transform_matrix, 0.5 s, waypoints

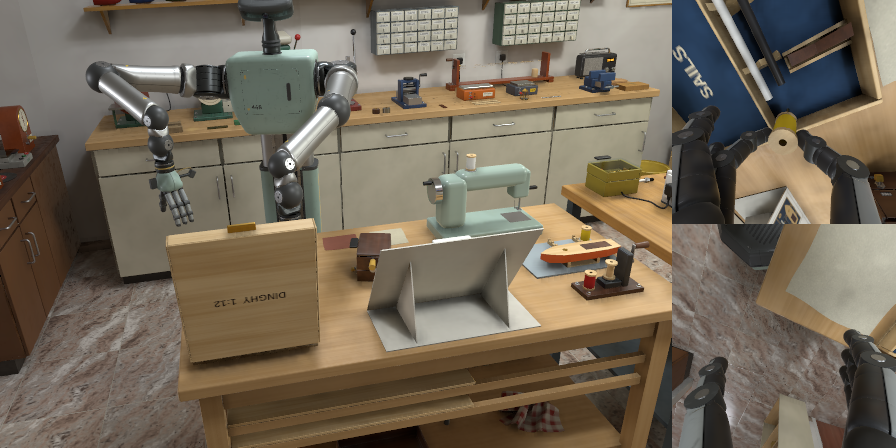R 423 -303 950, 1 1 -100, 71 71 1, 126, tips 0 -75 145, 23 74 147, 0 74 147, -23 74 147. L 700 118 880, 8 -1 -100, -96 25 -8, 23, tips 0 21 144, 23 -77 145, 0 -20 147, -23 -78 145. Base. Camera 2107 363 1675, -91 -8 -41, -6 100 -4
right matrix: -0.709 0.705 0.007 0.423 0.705 0.709 0.014 -0.303 0.005 0.014 -1.000 0.950; gripper: 0.126; thumb: 0.000 -0.075 0.145; index: 0.023 0.074 0.147; middle: 0.000 0.074 0.147; ring: -0.023 0.074 0.147
left matrix: -0.253 -0.964 0.078 0.700 -0.967 0.253 -0.015 0.118 -0.006 -0.079 -0.997 0.880; gripper: 0.023; thumb: 0.000 0.021 0.144; index: 0.023 -0.077 0.145; middle: 0.000 -0.020 0.147; ring: -0.023 -0.078 0.145
base: 0.000 0.000 0.000

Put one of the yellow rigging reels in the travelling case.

right matrix: -0.709 0.705 0.007 0.423 0.705 0.709 0.013 -0.303 0.004 0.014 -1.000 0.950
left matrix: -0.254 -0.964 0.082 0.699 -0.967 0.254 -0.015 0.119 -0.006 -0.083 -0.997 0.862; gripper: 0.009; thumb: 0.000 0.011 0.141; middle: 0.000 -0.004 0.142; ring: -0.023 -0.077 0.145
